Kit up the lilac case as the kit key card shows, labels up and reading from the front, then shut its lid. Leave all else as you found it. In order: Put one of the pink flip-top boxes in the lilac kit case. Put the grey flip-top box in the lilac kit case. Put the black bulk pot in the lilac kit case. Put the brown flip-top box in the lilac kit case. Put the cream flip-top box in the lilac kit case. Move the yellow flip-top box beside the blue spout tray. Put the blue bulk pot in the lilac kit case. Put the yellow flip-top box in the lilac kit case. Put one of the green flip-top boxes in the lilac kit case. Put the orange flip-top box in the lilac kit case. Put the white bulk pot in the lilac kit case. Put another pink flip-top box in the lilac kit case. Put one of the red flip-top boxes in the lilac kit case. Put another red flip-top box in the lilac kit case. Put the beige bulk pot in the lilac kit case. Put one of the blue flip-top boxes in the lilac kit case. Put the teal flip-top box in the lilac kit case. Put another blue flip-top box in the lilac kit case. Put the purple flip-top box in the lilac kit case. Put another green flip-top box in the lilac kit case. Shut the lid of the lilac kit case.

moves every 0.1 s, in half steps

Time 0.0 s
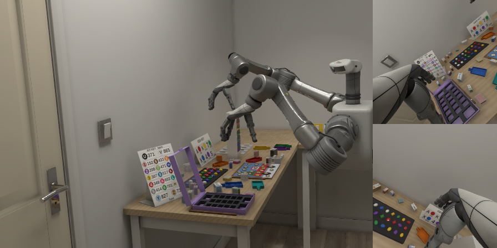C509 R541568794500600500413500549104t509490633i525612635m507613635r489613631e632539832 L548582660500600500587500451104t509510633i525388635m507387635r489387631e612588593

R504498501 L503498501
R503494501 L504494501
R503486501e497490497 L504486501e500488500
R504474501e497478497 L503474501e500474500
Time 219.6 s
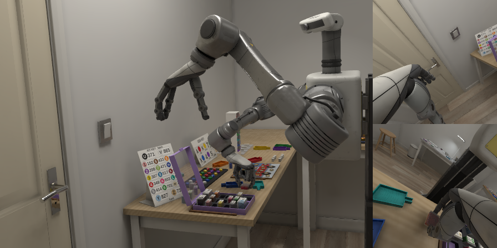C509 R555641694500600499588499453017t515528634i517574635m507548568r489547560e592566757 L497538531500600500593500463104t509510633i525388635m507387635r489387631e568544473

R475500538503488501500
R485502524503492501500
hold
hold
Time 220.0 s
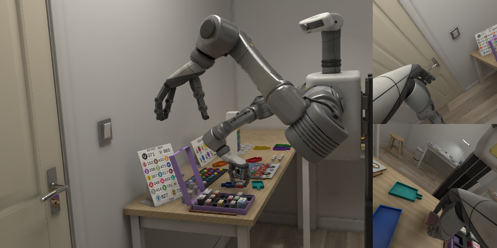C509 R550641700500600500591500459017t515528634i517574635m507548568r489547560e591565757 L497538531500600500593500463104t509510633i525388635m507387635r489387631e568544473

R503498503
hold
R503506501
R501520502
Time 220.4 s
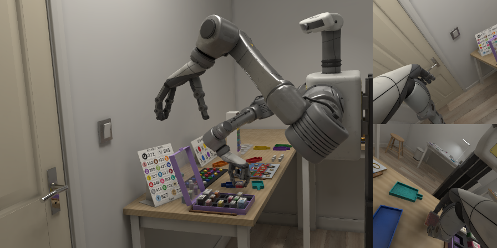C509 R551642700500600500591500459017t515528634i517574635m507548568r489547560e591565757 L497538531500600500593500463104t509510633i525388635m507387635r489387631e568544473

R501528504
R503524501
R504516499e494504496
R503510501
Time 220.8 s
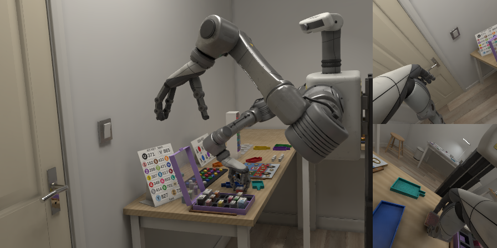C509 R551647700500600500591500458017t515528634i517574635m507548568r489547560e590568756 L497538531500600500593500463104t509510633i525388635m507387635r489387631e568544473

R501506502
hold
hold
hold
R503498501t501506499i500494499
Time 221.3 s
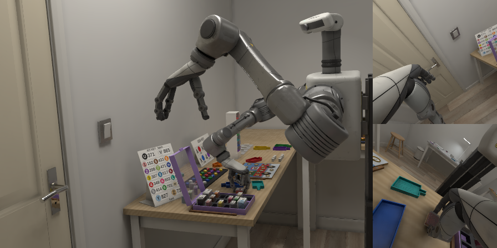C509 R550648700500600500591500458017t515528634i517574635m507548568r489547560e590568755 L497538531500600500593500463104t509510633i525388635m507387635r489387631e568544473

Rt500501500i500499500
R503496501t500499500i500501500
hold
Rt500499500i500501500
R502496499t500499500i500501500
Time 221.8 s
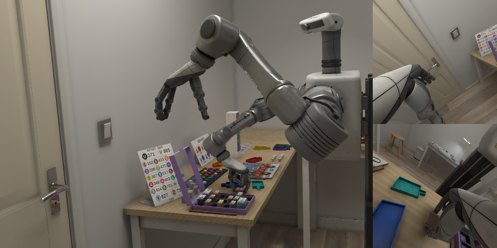C509 R550647700500600500591500458020t515526634i517576635m507548568r489547560e590568756 L497538531500600500593500463104t509510633i525388635m507387635r489387631e568544473

R502490499t499495500i500505500m500500501
R503482501t499494500i500506500m500499506r500498505
R503466501r501497507
R501450497503502501500i499502500m500500506r501497507
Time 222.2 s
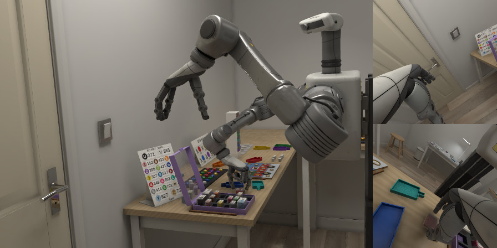C509 R550643700500600500591500459028t514521634i517582635m507547572r489545565e591566756 L497538531500600500593500463104t509510633i525388635m507387635r489387631e568544473

R490440482516518505500m500500506r500499506
R476436466532536508500t500499500m500500506r500500504
R466448454537546509500
R463464451534552508500
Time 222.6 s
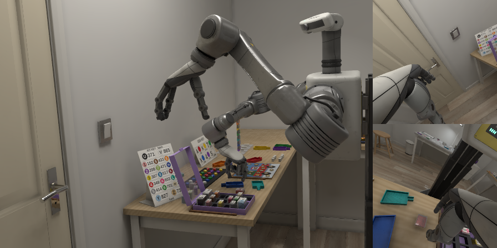C509 R547632696497599517582512444029t514520634i516582635m507547579r489543570e585559755 L497538531500600500593500463104t509510633i525388635m507387635r489387631e568544473

R462478449526558508500r500500501
R465484452516560510500m500500501e473492482
R470488459503560516500
R478492465492558521500
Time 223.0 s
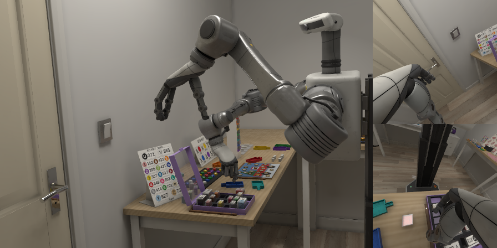C509 R538627686502594534552528419029t513520634i516582635m507547580r489544571e579557751 L497539531500600500593500463104t509510633i525388635m507387635r489387631e568544473

R488498477487554530500
R498506488482550535500
R508510498480544542500
R517514507480538547500
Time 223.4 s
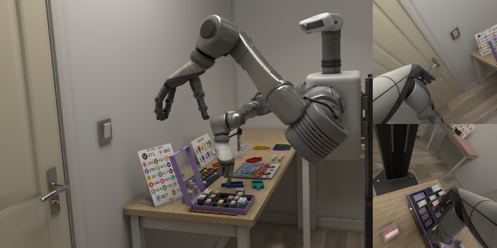C509 R535628681490596525506525403029t513520634i516582635m507547580r489544571e592562758 L497538531500600500593500463104t509510633i525388635m507387635r489387631e568544473

R526518517481534551500
R535522524484532554500
R545528534488528554500
R552532544491526556500
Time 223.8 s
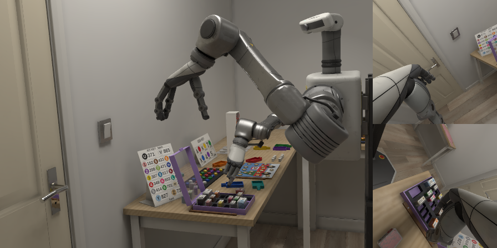C509 R540632685461590519476510404029t513520634i516582635m507547580r489544571e622578764 L497538531500600500593500463104t509510633i525388635m507387635r489387631e568544473

R558536555496522552500
R559536557500518546500
R550534549501512535500
R538530540503508522500
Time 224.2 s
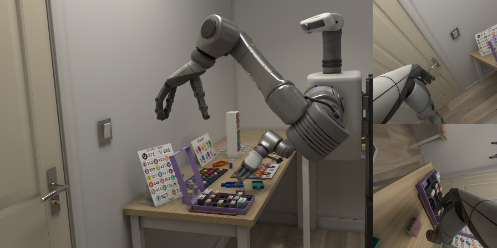C509 R550639695437574524462497408029t513519634i516582635m507547580r489544571e658590758 L497538531500600500593500463104t509510633i525388635m507387635r489387631e568544473

R523520524504504511500
hold
hold
hold
